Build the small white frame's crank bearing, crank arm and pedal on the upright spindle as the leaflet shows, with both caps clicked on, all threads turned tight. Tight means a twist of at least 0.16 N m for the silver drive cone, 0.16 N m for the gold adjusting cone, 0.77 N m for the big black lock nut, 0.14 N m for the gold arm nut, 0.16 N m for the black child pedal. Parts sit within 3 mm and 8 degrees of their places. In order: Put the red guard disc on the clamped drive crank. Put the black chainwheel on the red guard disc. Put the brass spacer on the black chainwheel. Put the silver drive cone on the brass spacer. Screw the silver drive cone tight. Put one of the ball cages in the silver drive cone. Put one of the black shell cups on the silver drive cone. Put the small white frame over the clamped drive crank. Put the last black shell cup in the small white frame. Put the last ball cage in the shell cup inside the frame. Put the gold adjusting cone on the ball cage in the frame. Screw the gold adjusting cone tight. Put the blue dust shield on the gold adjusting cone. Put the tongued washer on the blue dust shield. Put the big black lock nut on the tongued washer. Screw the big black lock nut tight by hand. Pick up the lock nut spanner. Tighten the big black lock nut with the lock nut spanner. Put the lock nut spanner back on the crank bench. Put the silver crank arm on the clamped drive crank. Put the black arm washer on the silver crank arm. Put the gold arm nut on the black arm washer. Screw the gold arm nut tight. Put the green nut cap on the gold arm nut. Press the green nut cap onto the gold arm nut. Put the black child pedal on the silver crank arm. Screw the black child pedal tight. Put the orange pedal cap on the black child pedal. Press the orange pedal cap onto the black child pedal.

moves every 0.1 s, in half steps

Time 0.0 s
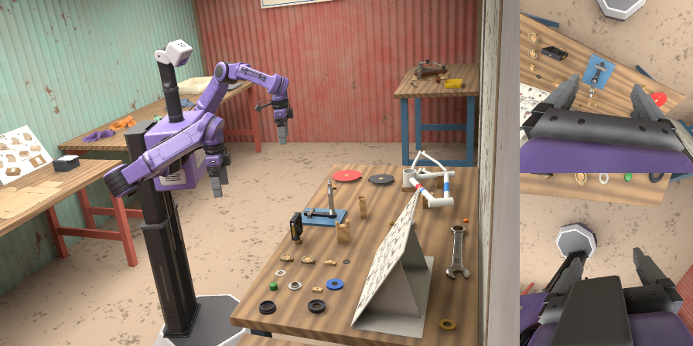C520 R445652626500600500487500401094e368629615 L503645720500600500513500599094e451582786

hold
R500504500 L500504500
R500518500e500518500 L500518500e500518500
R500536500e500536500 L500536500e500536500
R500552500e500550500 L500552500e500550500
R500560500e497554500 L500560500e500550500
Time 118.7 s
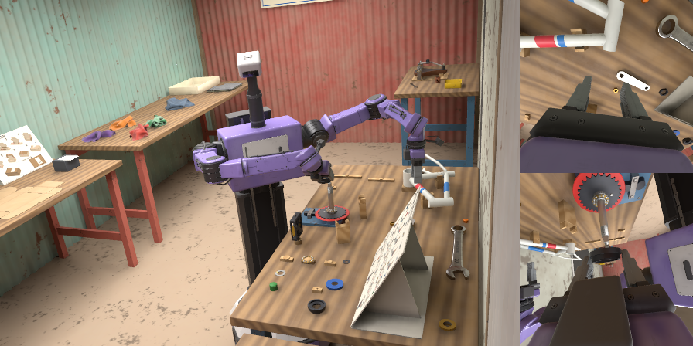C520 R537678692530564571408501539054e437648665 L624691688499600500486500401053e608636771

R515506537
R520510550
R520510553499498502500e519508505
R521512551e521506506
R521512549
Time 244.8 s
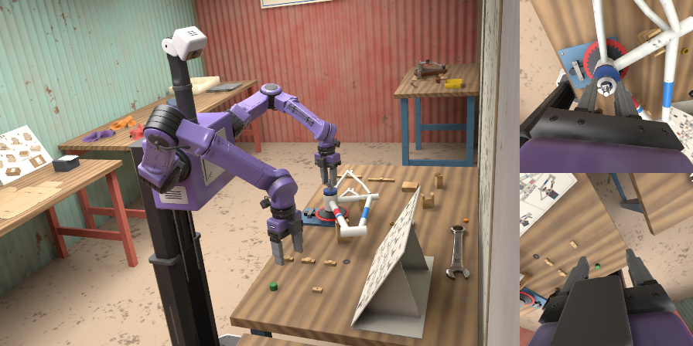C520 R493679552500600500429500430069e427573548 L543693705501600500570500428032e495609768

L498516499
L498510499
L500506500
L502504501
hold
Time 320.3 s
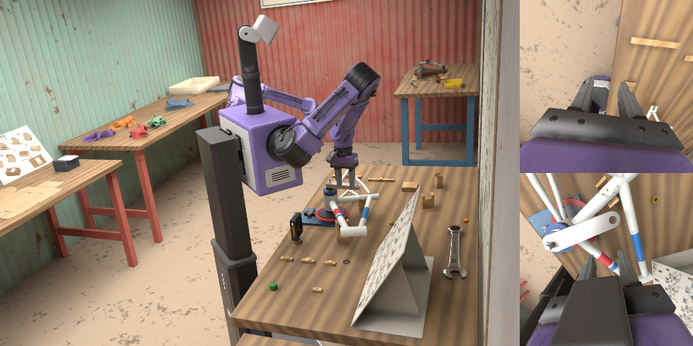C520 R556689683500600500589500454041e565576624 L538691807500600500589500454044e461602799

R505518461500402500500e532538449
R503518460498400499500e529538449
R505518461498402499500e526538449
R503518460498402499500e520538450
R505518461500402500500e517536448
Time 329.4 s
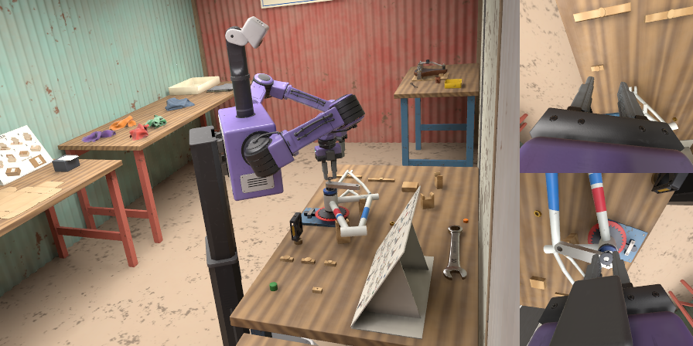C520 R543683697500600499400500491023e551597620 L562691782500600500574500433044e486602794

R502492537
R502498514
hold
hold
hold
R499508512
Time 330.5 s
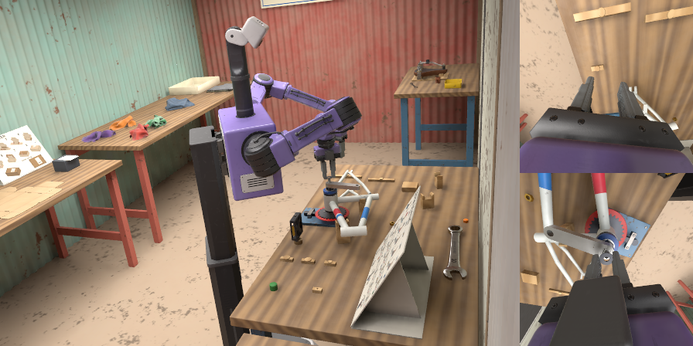C520 R542685705500600500401500487023e550600627 L562691782500600500574500433044e486602794

R500508497
R500506500
hold
R499502502
R500504500
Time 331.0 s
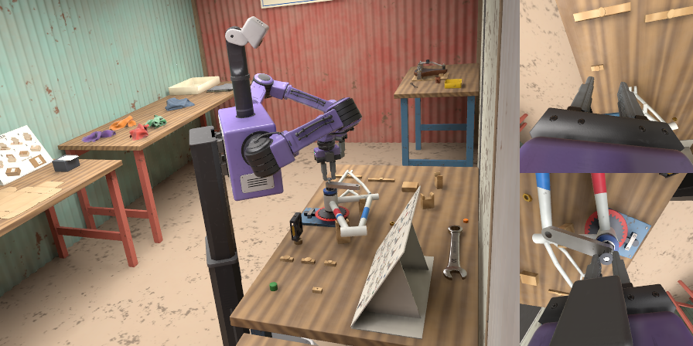C520 R542687705500600500401500487023e550601627 L562691782500600500574500433044e486602794

R500506500
R500510500
R500512500
R500514500
R500514500
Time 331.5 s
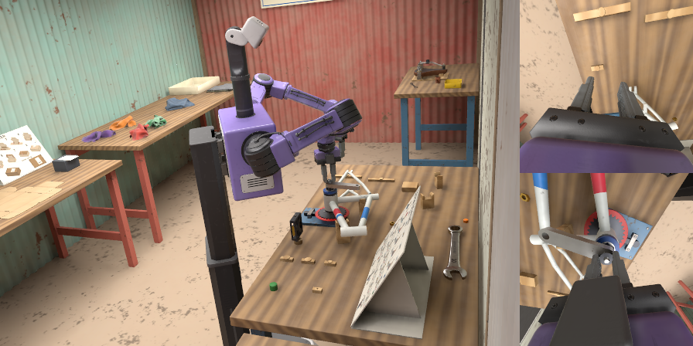C520 R542689705500600500401500487023e550602628 L562691782500600500574500433044e486602794

hold
hold
hold
R500500500500500500516
hold
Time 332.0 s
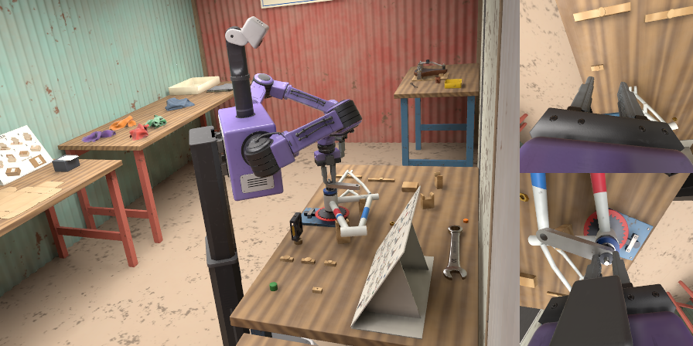C520 R542690705500600500401500487035e550603628 L562691782500600500574500433044e486602794

hold
hold
R498498499 L501500496500498500490
R498482499 L506500482500492500500
R501464496500502500500 L512500461500482500500
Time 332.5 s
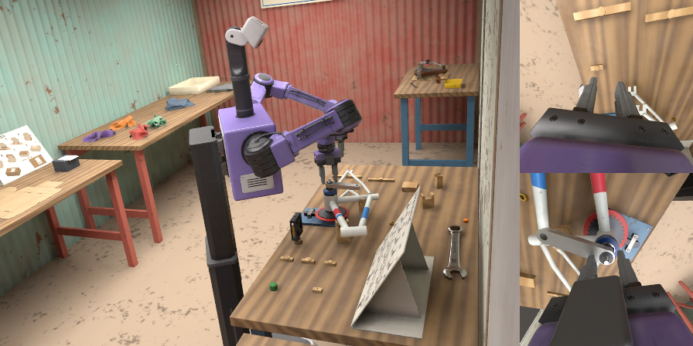C520 R542689705500600500401500487039e550602628 L562691781500600500575500434034e487602794

R510448477500516500500 L524498425500466500500
R521444453500536500500 L537498392500450500500
R535452421500562500500e500446424 L544498367500440500500e589454440
R546466394500580500500e498446408 L548498358500434500500e594458426
R550476382500592500500e491448397 L548500355500432500500e594462416
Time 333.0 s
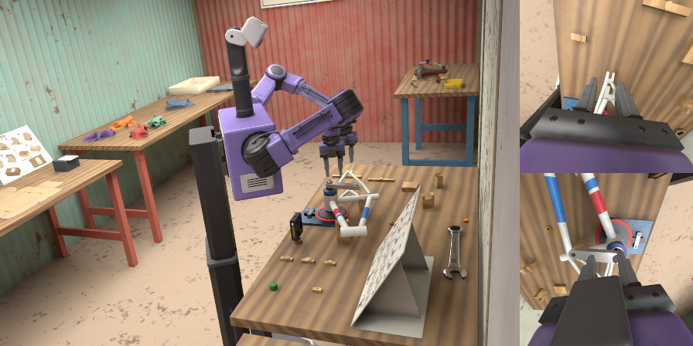C520 R548679693500600500402500521039e550591615 L570691757499600500595501468034e504592783

R551480380499596502500 L548500355498432499500e591466404
R551480380499596502500 L548500355498432499500e585474396
R551480380499596502500 L548498358500432497500e578482391
R552478379500596500500 L548502358500434497500
R551480378499596502500 L546508361500434500500
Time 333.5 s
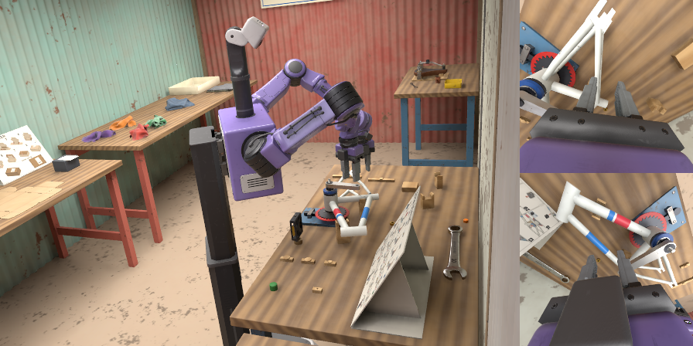C520 R560674665500600501444499583039e544581592 L581692724500600501598500522034e524586758

R551480378499596502500 L544518370498436499500
R551480380497596500500 L540530382498438499500
R553480382497596500500 L537546395498442499500
R551480380497596500500 L534558406498444499500
R552480379497596500500e451488442 L532570416500446497500
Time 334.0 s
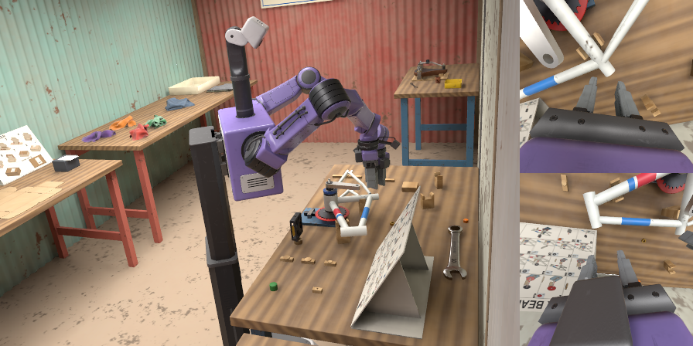C520 R572669638500600501518499598039e532575574 L590700697499600500576501565034e535593732

R552480379497596500500 L528578421500446497500
R550480382497592500500 L527580425501448498500
R548480391498586499500 L525576431500452500500
R538484414498568499500 L520558447498462499500
R526490439498548499500 L514540465500474497500
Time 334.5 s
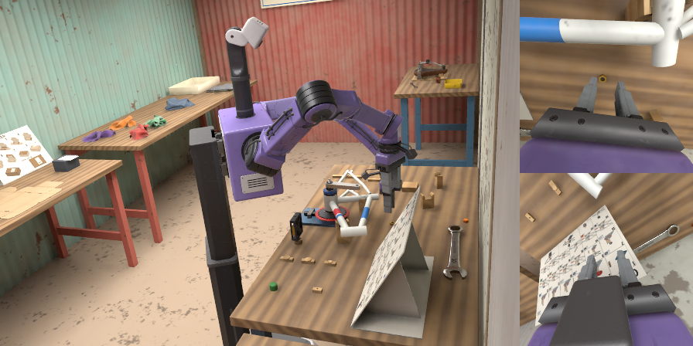C520 R582665612500600501577499564039e523573565 L596717680498600500545500589034e539611715

R514494468499526502500 L509520484
hold
hold
R500500500498500499500
hold
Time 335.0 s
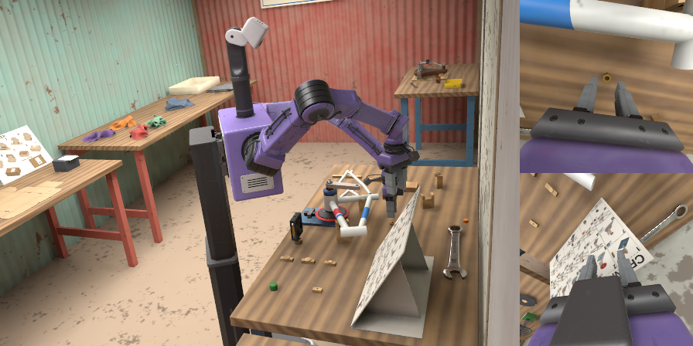C520 R584664608500600500584500554039e522573565 L597720678500600501540500592034e539615712

hold
L500504500
L500512500500498500500
L500526503
L502536501498498499500
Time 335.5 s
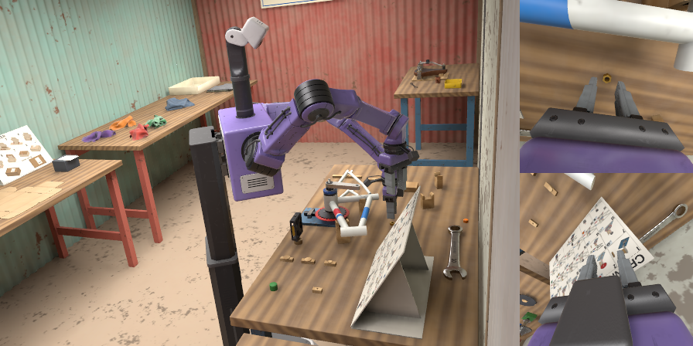C520 R584664608500600500584500554039e522572565 L597721678500600501539500592034e539617712

L502542501498498499500
L502540501
L502532501500498500500
L502522501
L500512500
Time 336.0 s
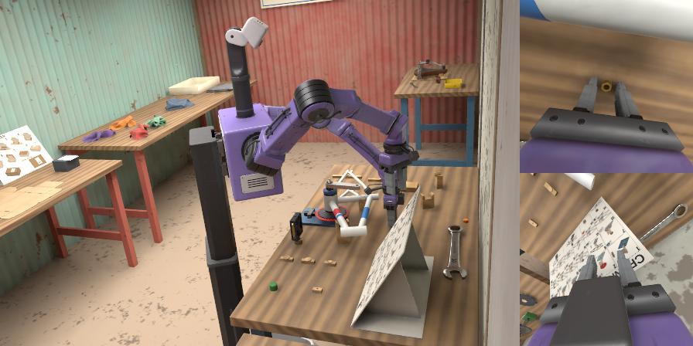C520 R584664608500600500584500554039e522572565 L597730678500600500538500593034e539624711

hold
hold
L499500502500500500466
hold
hold
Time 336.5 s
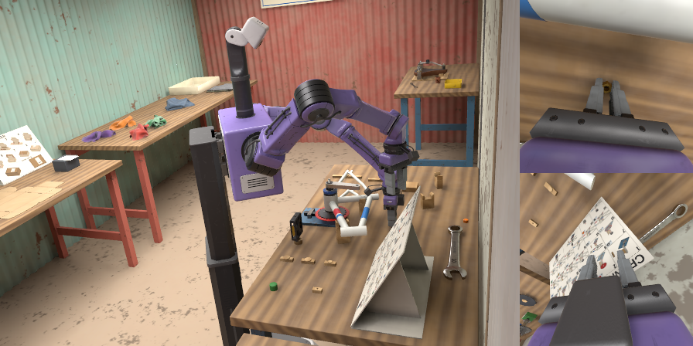C520 R584664608500600500584500554039e522572565 L597731678500600500538500593016e539625711

hold
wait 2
L500486500
L499470502500498500500e503472512
L491440506500484500500
L480414510500466500500
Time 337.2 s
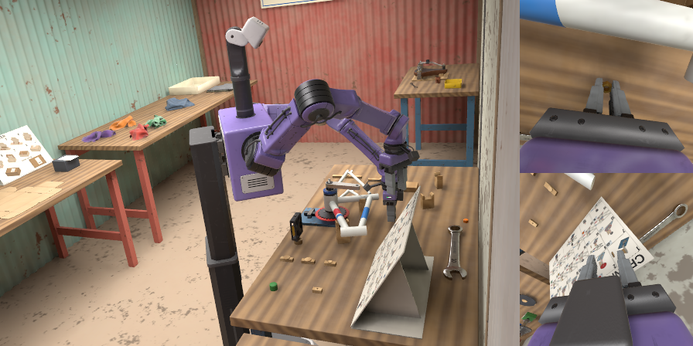C520 R584664608500600500584500554039e522572565 L597726679500600500535500594016e540619713

L467386517500440500500
L453372525499422502500
L443370532499412502500
L435380536500410503500
L427400540500410503500
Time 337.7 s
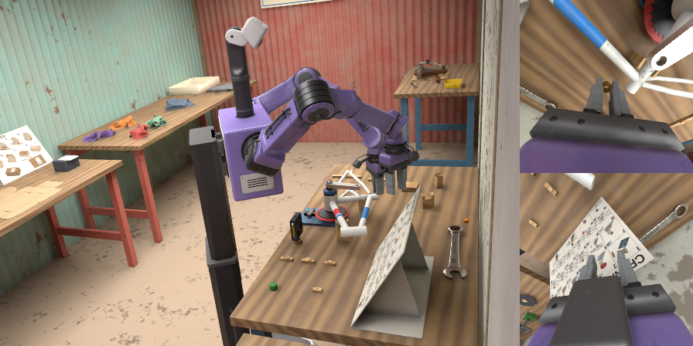C520 R584664608500600500584500554039e522572565 L585696685501600500471501596016e531587715

L417420542500414503500
L407442550500416503500
L397458555500418503500e426420504
L392470559500420503500
L389476559499420502500
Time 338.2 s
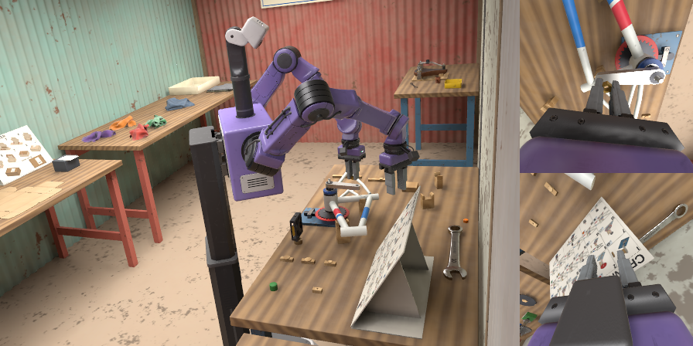C520 R584664608500600500584500554039e522572565 L565685695501600500422501563016e514565715

L391480560500422500500
L397482555502428501500
L419486544500444503500
L444490530500460503500
L471494515
